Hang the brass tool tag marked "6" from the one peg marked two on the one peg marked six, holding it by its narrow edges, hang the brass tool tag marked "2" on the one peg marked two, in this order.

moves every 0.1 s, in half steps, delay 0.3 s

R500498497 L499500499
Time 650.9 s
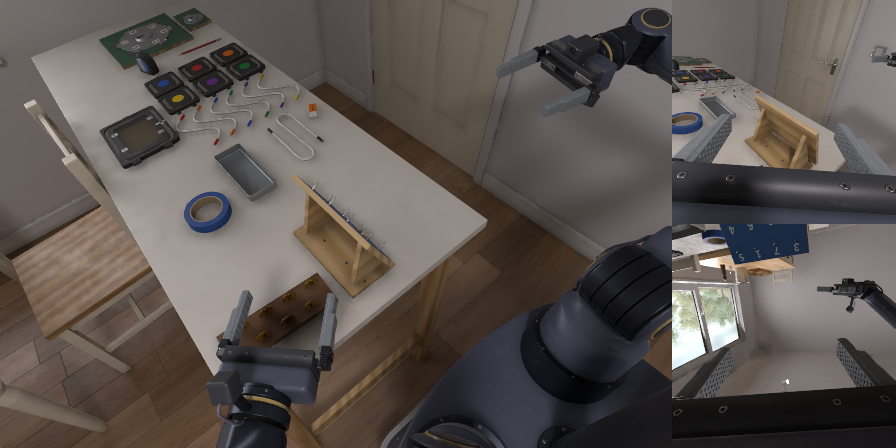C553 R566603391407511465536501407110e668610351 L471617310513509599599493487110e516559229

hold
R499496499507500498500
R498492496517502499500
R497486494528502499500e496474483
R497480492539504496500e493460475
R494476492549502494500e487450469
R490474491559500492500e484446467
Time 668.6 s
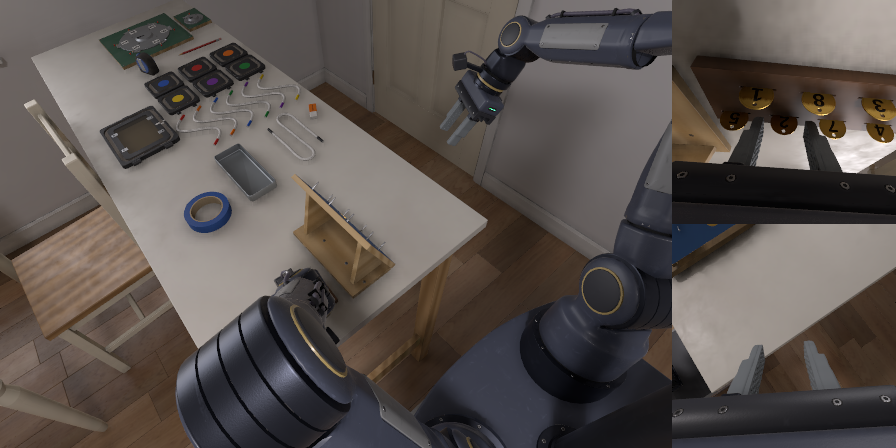C553 R547650420450587493486500599042e614571361 L457677340470584545417500444042e481565267

L500500497500500500460
L500498497500500500460
L500498497500500500460
L501498499500500500463
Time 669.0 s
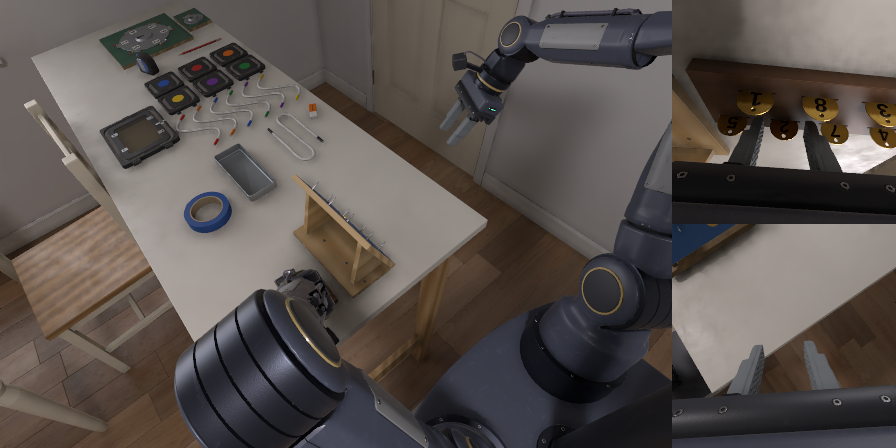C553 R547650420450587493486500599042e614571361 L457679340470584545417500444042e480566268

hold
hold
hold
hold
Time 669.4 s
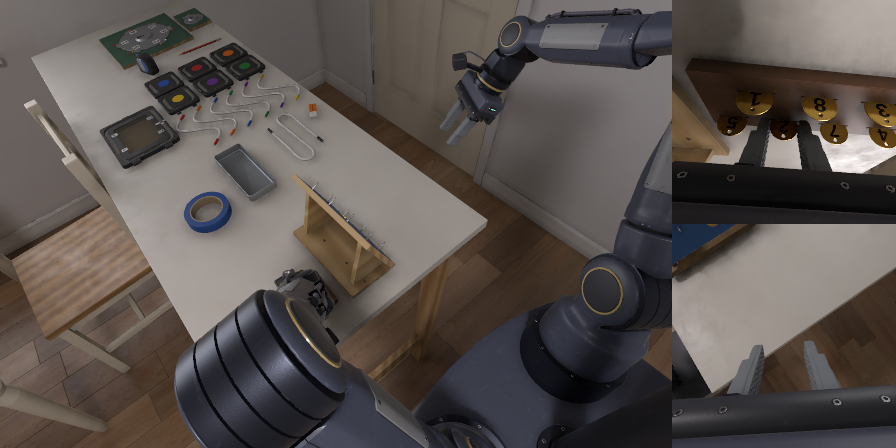C553 R547650420450587493486500599042e614571361 L457678340470584545417500444029e480566268

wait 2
L499488499
L499476499
L500456497
L503440500
L508422512500492497500
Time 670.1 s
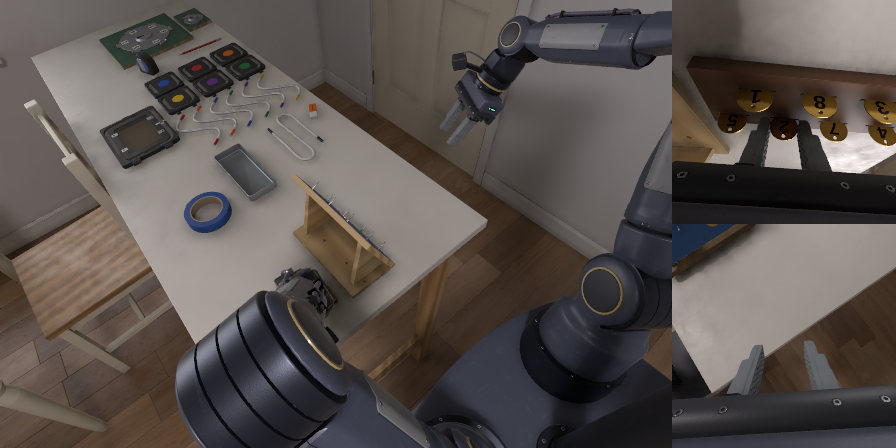C553 R547650420450587493486500599042e614571361 L457677340470584545417500444029e480566267

L515414525498482496500
L526412540498472493500
L532424545498466490500
L532434551498462487500
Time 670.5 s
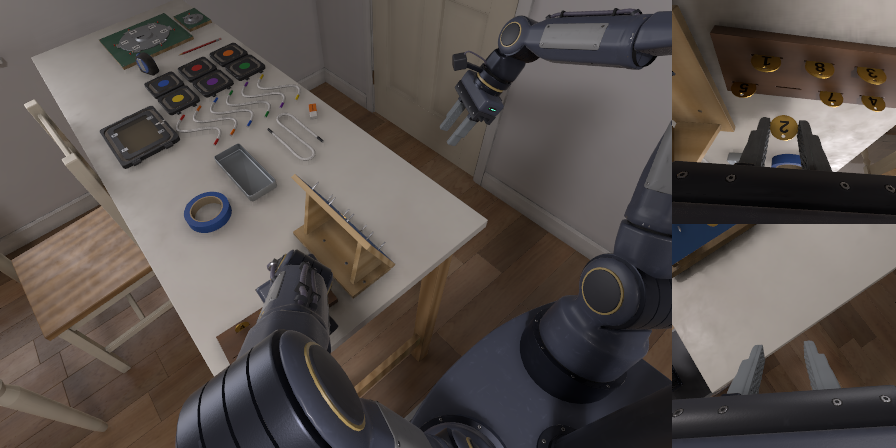C553 R547650420450587493486500599042e614571361 L457664342469584544420501441029e484563259

L532438551498462487500
L533438552500462489500
L533438552498464490500
L532438551498462490500
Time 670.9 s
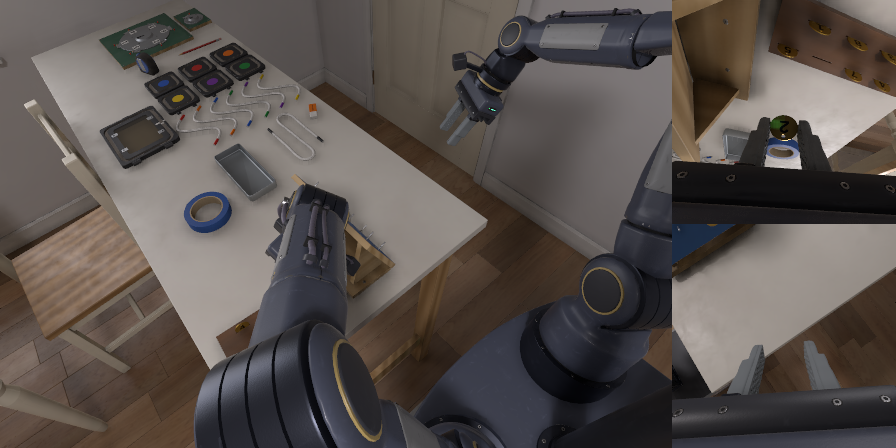C553 R547650420450587493486500599042e614571361 L463649352466587534437505423029e486562261

L533440550500462489500
L534446545500464489500e510514563
L536452544498464490500
L536460544498462490500
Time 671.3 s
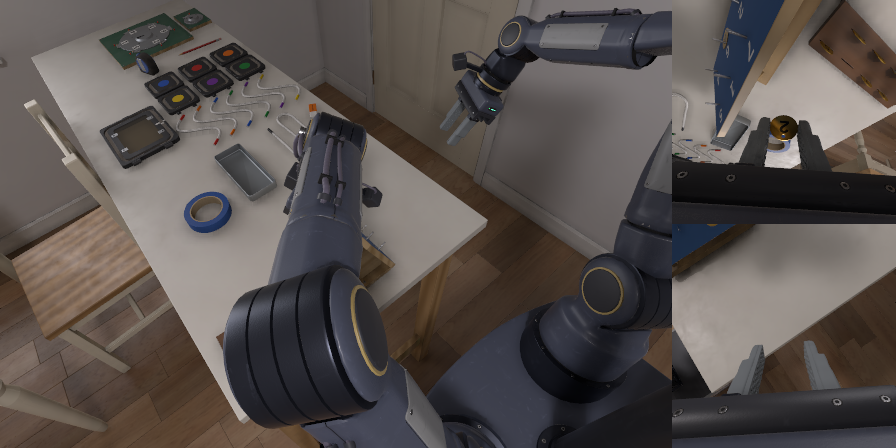C553 R547650420450587493486500599042e614571361 L470636363465591523460508409029e488563272

L537470540498462490500
L538480535500464489500
L541490532500464489500
L542504528500462489500
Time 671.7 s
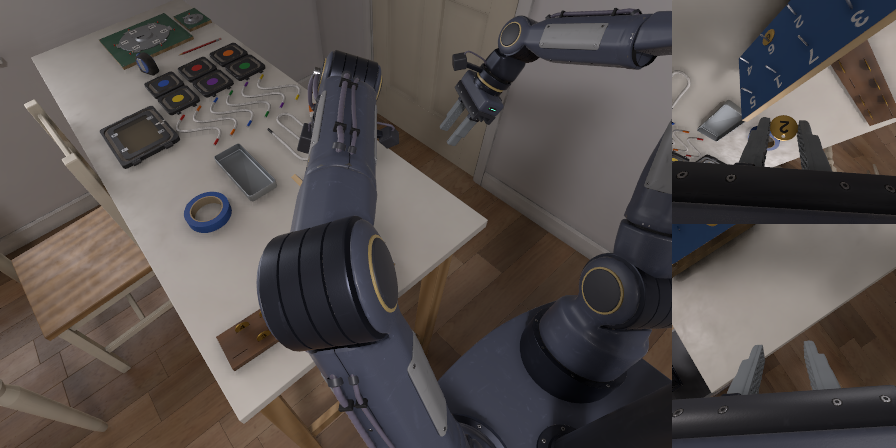C553 R547650420450587493486500599042e614571361 L478627373467593513486509401029e491566285

L545518522498462490500
L546538515498464490500
L550556508500464489500
L551578501500464489500
